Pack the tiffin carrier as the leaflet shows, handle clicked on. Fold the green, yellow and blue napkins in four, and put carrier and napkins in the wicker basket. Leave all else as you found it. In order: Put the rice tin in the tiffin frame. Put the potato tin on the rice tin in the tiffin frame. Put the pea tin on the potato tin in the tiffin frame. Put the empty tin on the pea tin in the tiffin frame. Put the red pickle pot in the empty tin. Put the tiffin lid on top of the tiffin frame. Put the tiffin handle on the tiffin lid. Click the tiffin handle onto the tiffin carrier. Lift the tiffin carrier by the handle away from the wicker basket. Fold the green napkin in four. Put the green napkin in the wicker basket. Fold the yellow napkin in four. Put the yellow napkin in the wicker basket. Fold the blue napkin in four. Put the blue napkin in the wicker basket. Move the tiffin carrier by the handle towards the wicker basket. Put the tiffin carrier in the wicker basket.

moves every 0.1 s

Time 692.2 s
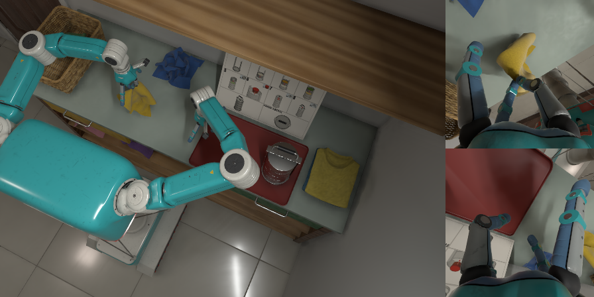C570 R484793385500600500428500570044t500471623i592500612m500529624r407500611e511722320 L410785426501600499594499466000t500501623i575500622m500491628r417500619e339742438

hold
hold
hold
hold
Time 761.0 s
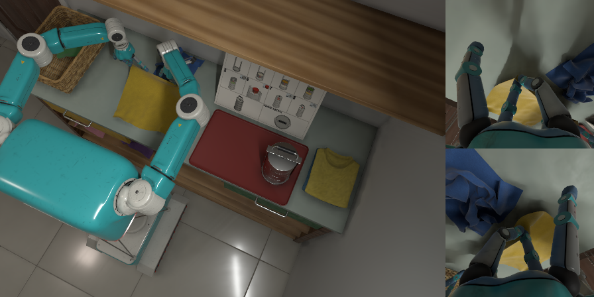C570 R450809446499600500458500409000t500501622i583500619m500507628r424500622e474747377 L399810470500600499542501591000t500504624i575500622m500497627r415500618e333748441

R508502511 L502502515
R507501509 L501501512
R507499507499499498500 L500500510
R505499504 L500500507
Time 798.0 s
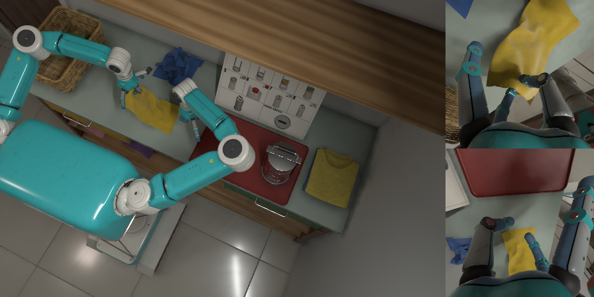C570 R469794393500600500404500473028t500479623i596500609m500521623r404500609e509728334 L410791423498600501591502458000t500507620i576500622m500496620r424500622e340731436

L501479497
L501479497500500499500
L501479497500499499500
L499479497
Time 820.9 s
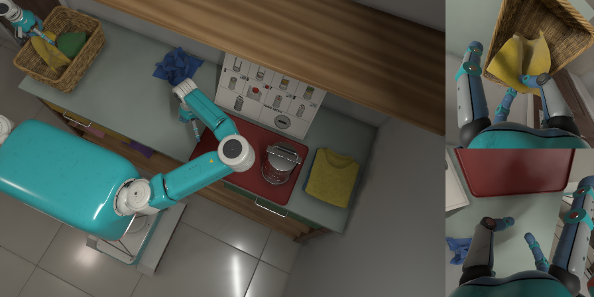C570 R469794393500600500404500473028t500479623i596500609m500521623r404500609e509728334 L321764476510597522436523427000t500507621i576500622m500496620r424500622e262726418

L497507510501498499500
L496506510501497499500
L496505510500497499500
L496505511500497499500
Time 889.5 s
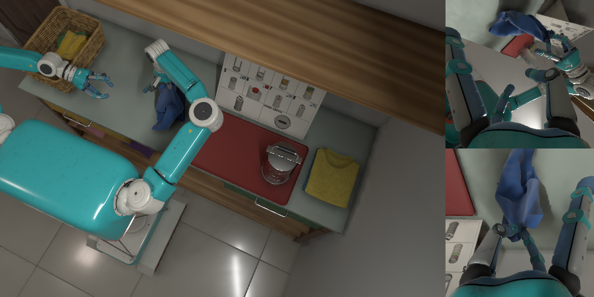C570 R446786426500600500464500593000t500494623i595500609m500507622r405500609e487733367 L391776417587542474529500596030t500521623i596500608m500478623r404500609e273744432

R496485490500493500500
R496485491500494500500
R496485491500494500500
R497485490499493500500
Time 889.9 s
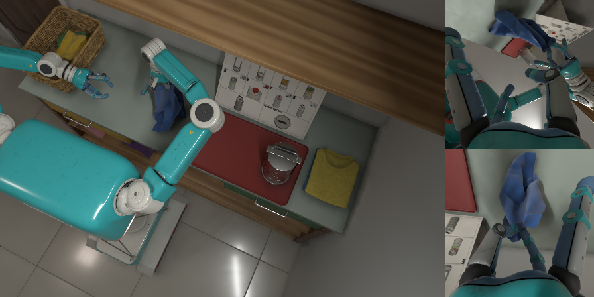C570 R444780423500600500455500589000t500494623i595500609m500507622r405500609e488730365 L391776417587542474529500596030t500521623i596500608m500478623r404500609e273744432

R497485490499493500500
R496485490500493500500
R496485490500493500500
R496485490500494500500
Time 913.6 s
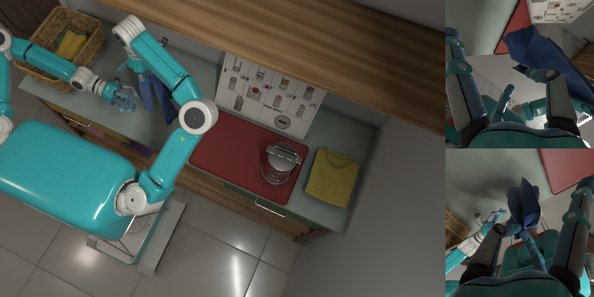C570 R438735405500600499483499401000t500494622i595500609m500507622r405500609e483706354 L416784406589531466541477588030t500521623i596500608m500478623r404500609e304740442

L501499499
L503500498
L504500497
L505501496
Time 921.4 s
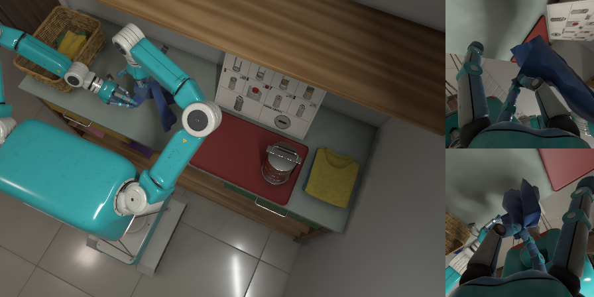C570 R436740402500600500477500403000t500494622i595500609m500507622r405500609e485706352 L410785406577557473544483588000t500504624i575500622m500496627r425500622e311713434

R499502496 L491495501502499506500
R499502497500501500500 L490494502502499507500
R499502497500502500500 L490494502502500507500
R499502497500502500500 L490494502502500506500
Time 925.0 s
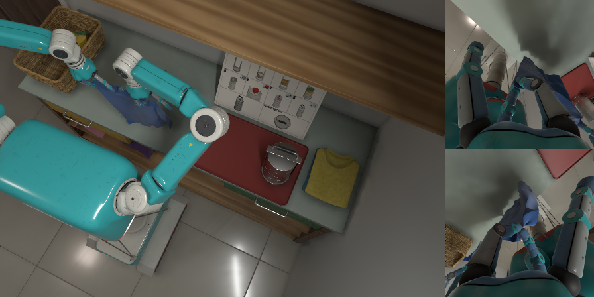C570 R433754392500600500460500408000t500494622i595500609m500507622r405500609e491709349 L385759413509600497542498591000t500502623i575500622m500496627r425500622e311686411

R499502497500501500500 L497491499502499506500
R499501498 L498492500501499505500
R499501498500501500500 L498493500501500504500
R499500498e499497498 L499495500501500503500
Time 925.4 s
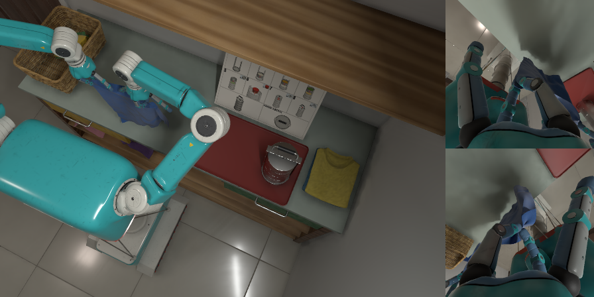C570 R433755391500600500459500409000t500495622i595500609m500507622r405500609e491709349 L384756413501600500542500591000t500502623i575500622m500496627r425500622e313685409

L499496499
L499498499
R500499499
hold
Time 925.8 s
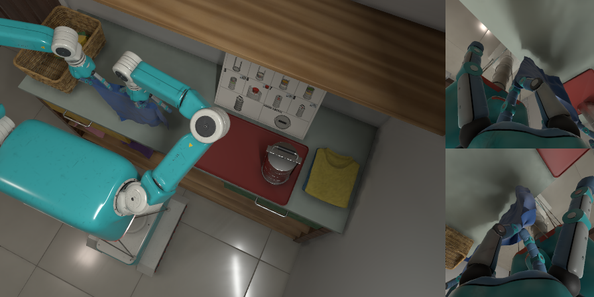C570 R433755391500600500458500409000t500495622i595500609m500507622r405500609e491708348 L384755414500600500541500591000t500502623i575500622m500496627r425500622e314685408

hold
hold
hold
hold
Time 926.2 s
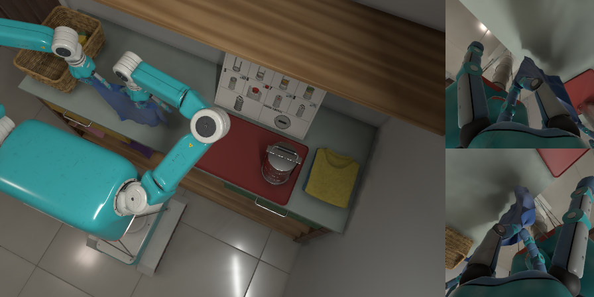C570 R433755391500600500458500409000t500495622i595500609m500507622r405500609e491708348 L384755414500600500541500591000t500502623i575500622m500496627r425500622e314685409

hold
hold
hold
hold
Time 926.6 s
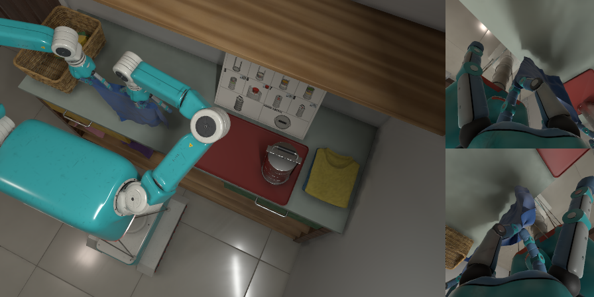C570 R433755391500600500458500409000t500495622i595500609m500507622r405500609e491708348 L384755414500600500541500591000t500502623i575500622m500496627r425500622e314685409

hold
hold
hold
hold
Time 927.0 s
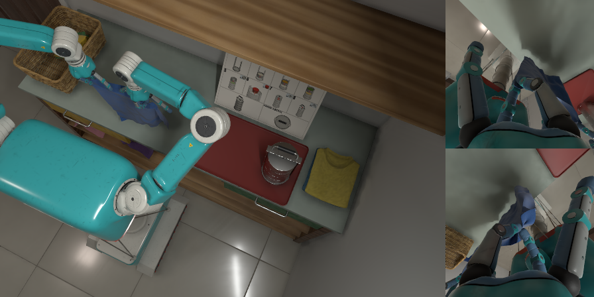C570 R433755391500600500458500409000t500495622i595500609m500507622r405500609e491708348 L384755414500600500541500591000t500502623i575500622m500496627r425500622e314685409

hold
hold
hold
hold
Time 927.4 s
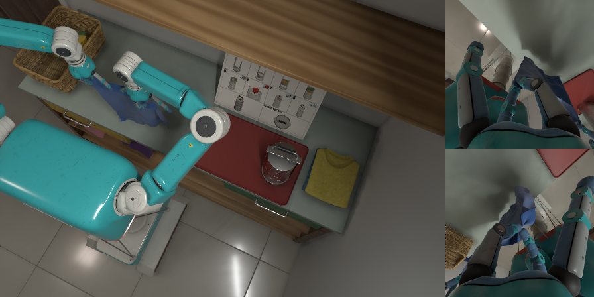C570 R433755391500600500458500409000t500495622i595500609m500507622r405500609e491708348 L384755414500600500541500591000t500502623i575500622m500496627r425500622e314685409

hold
hold
hold
hold
hold
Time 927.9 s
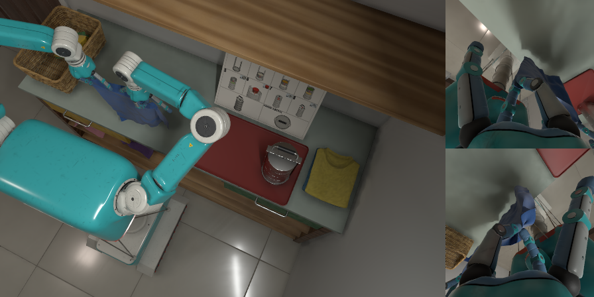C570 R433755391500600500458500409000t500495622i595500609m500507622r405500609e491708348 L384755414500600500541500591000t500502623i575500622m500496627r425500622e314685409

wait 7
R499502499 L499500499
R498505499 L498502499
R497509499 L498504499
R497512499 L498505499
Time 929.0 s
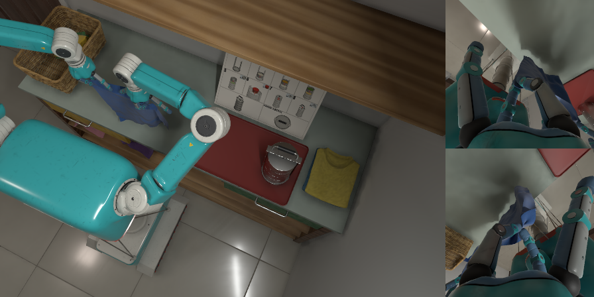C570 R432758391500600500458500409000t500495622i595500609m500507622r405500609e491709349 L383756413500600500541500591000t500502623i575500622m500496627r425500622e313685409

R497514498 L497507499
R497516498 L497508499
R497516499 L497508499
R497515501 L498508501
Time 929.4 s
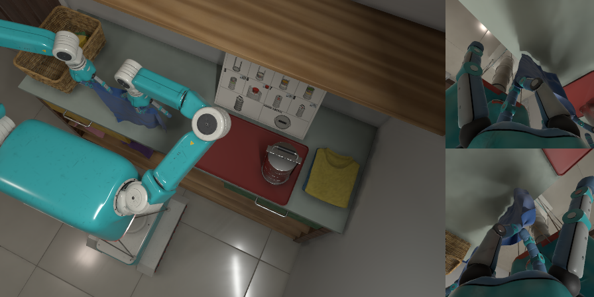C570 R431765391500600500458500409000t500495622i595500609m500507622r405500609e491712351 L382760413500600500541500591000t500502623i575500622m500496627r425500622e313685410

R499514503 L499508503
R501513505e499504504 L501509506
R502511507 L503510509
R503510509 L504511510e508504505
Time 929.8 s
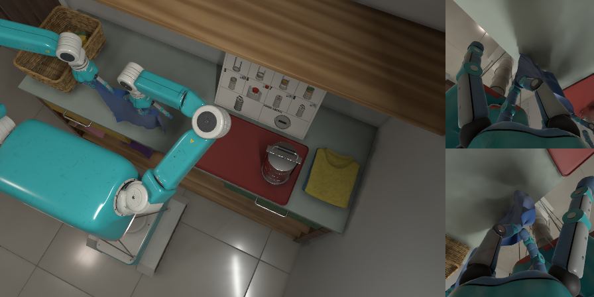C570 R431771393500600500458500409000t500495622i595500609m500507622r405500609e491715353 L383765416500600500541500591000t500502623i575500622m500496627r425500622e315687412

R504510510 L504511511e509504505
R504510509 L505510512e508506506
R503509509 L505510512
R504510510 L504511512
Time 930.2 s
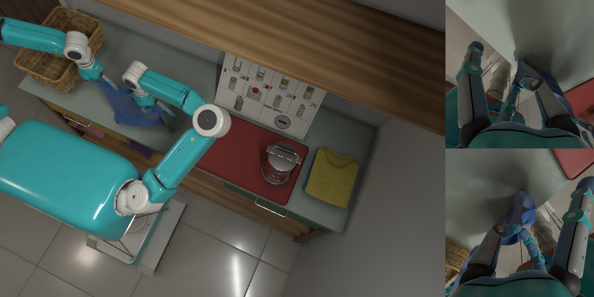C570 R433776398500600500458500409000t500495622i595500609m500507622r405500609e491718355 L385770421500600500541500591000t500502623i575500622m500496627r425500622e318690414

R504510510 L505511512
R504510510 L505510512
R504509510 L504510512
R504509510 L504510511
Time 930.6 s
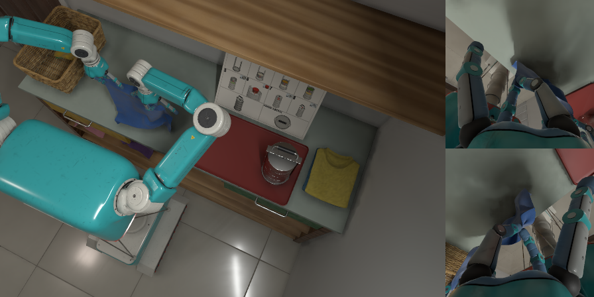C570 R435781402500600500458500409000t500495622i595500609m500507622r405500609e491721357 L387775427500600500541500591000t500502623i575500622m500496627r425500622e321693418

R504509510 L505511511
R504510509 L505511512
R504509510 L505510512
R505509510500500499500 L505510512
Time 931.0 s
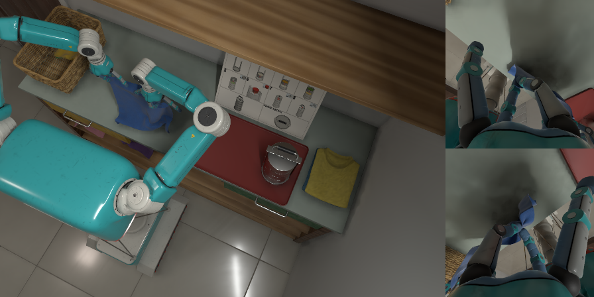C570 R437786407500600500458500409000t500495622i595500609m500507622r405500609e491725359 L390780433500600500541500591000t500502623i575500622m500496627r425500622e325697421

R505509510 L505510512
R505509511 L505510512
R505508511e497504505 L505510511
R505508510e497505505 L505510511
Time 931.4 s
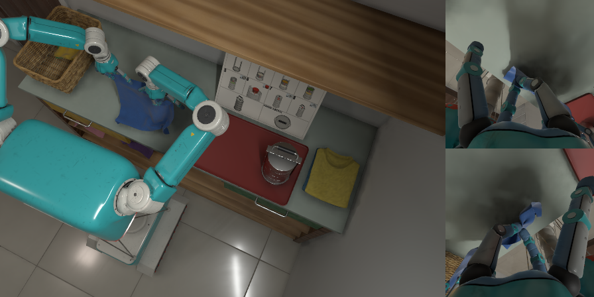C570 R439790412500600500458500409000t500495622i595500609m500507622r405500609e490727362 L392785438500600500541500591000t500502623i575500622m500496627r425500622e328701424

R504509510e497506505 L505510512
R505509511 L505510512
R505508511 L505509512
R505509510 L505510512
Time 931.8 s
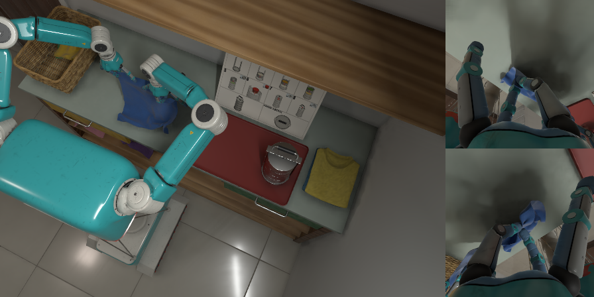C570 R441794417500600500458500409000t500495622i595500609m500507622r405500609e489730364 L395790444500600500541500591000t500502623i575500622m500496627r425500622e332706427

R505509510 L506510512
R505509511 L505510512
R504508511 L505510511
R505508510 L505510511
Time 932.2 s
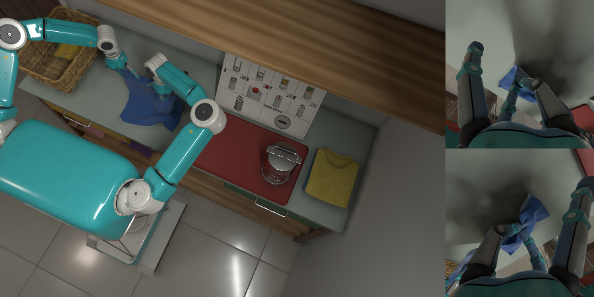C570 R444799422500600500458500409000t500495622i595500609m500507622r405500609e488734366 L397795449500600500541500591000t500502623i575500622m500496627r425500622e335711429

R505509510 L505510512
R505509511 L506510512
R504508511 L505510512
R505509510 L505510512
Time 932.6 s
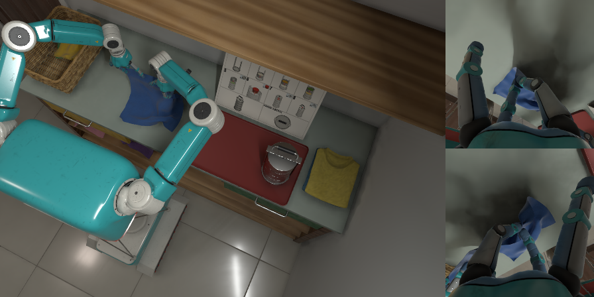C570 R446803427500600500458500409000t500495622i595500609m500507622r405500609e487738368 L400800455500600500541500591000t500502623i575500622m500496627r425500622e338717431

R505509510 L505510512
R505508511 L506510512
R505508511 L506510512
R505509510e494505505 L505509512
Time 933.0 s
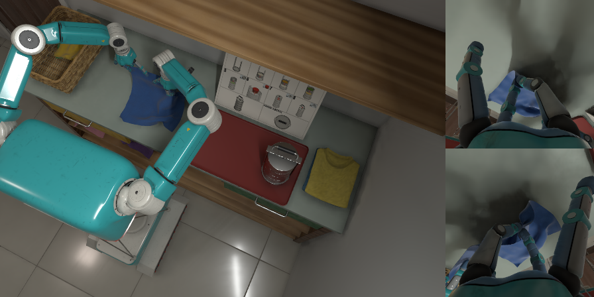C570 R448808432500600500458500409000t500495622i595500609m500507622r405500609e485741370 L402805460500600500541500591000t500502623i575500622m500496627r425500622e342723433

R505508511 L505508512
R505505512 L505507513
R506504513 L506506513
R506502513 L507504514
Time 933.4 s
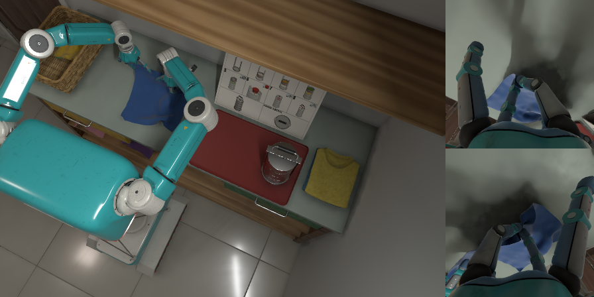C570 R451811438500600500458500409000t500495622i595500609m500507622r405500609e481744373 L405809466500600500541500591000t500502623i575500622m500496627r425500622e346730433

R505501512 L506502513
R504500510 L504500511
R504499507 L503500507
R502498505 L503499504
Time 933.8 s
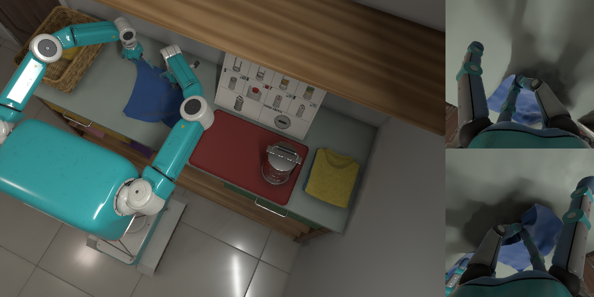C570 R453812442500600500458500409000t500495622i595500609m500507622r405500609e478746375 L407810471500600500541500591000t500502623i575500622m500496627r425500622e350735433

R501498502 L502499502
hold
hold
hold
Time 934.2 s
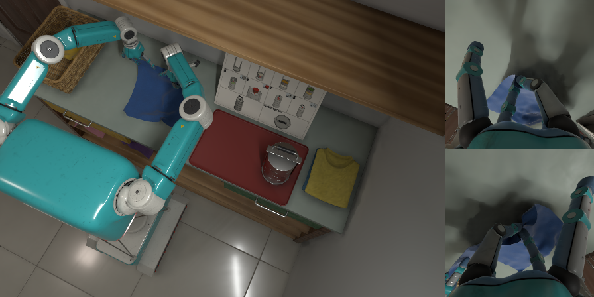C570 R453812443500600500458500409000t500495622i595500609m500507622r405500609e478746375 L408810472500600500541500591000t500502623i575500622m500496627r425500622e350737433

hold
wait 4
R500498499 L499497497
R501497498500499499500 L499496495
R501496497 L499495493501499500500
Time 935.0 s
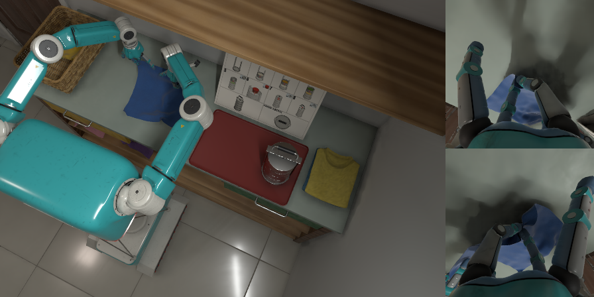C570 R454812443500600500459500409000t500495622i595500609m500507622r405500609e478746375 L408810471500600500541500591000t500502623i575500622m500496627r425500622e350735433

R501496496501498500500 L500494490
R501495495501498500500 L500492488501498499500
R502495495501498499500 L500492486501498499500
R501495495501498499500 L499492487501498499500
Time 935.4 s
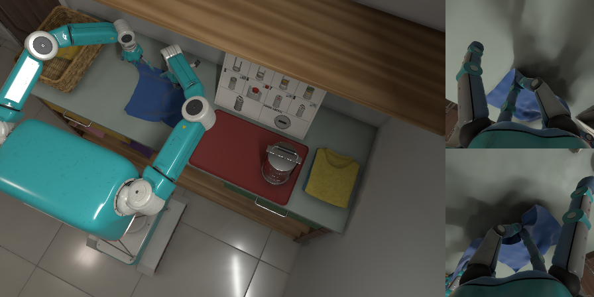C570 R454810441501600501461502408000t500495622i595500609m500507622r405500609e480745374 L408808466501600502539498592000t500502623i575500622m500496627r425500622e348730432

R501495495501498500500 L499493487501498500500e498486496
R501495494501498500500 L499493487501498500500e498484494
R500495493501498499500 L498493486501499500500e497485495
R499496492502499499500 L497493486502499499500e495486497
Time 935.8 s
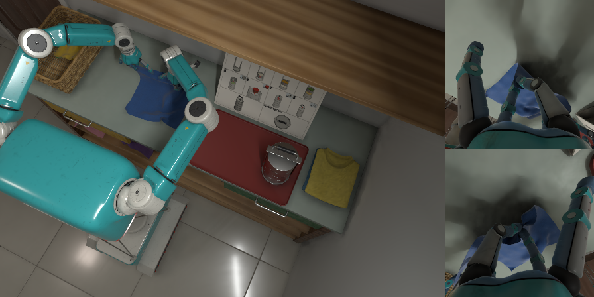C570 R455809439502600503464503407000t500495622i595500609m500507622r405500609e483743372 L407805461501600503537497593000t500502623i575500622m500496627r425500622e346723431

R498496491 L497494486502499499500
R499497490502499500500 L497495486
R498497490 L496495486502500500500
R497497490502500499500e505492495 L496496486502500499500
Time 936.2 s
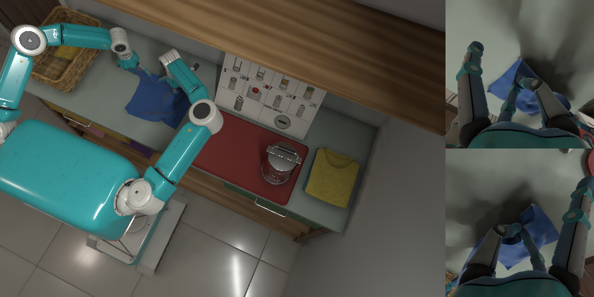C570 R454808435502600506465506407000t500495622i595500609m500507622r405500609e486741369 L406804455502600506536494593000t500502623i575500622m500495627r425500622e344718429

R497496489 L496496486502500499500
R497496489502500499500 L495496486502500499500
R498498490502500499500 L496497486502500499500
R498499490502500500500 L496498486502500500500
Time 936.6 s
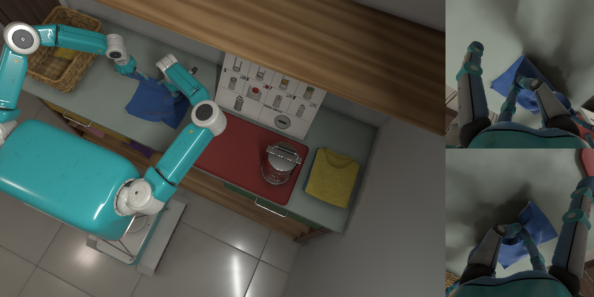C570 R453807431504600509465510407000t500495622i595500609m500507622r405500609e489739367 L404803450504600509536490593000t500502623i575500622m500495627r425500622e342713427

R497500490502500500500 L496500486502500500500
R497501490502500499500 L496501486502500499500
R497501489502500499500 L496502486502500499500
R497501490503500499500 L496502486503500499500
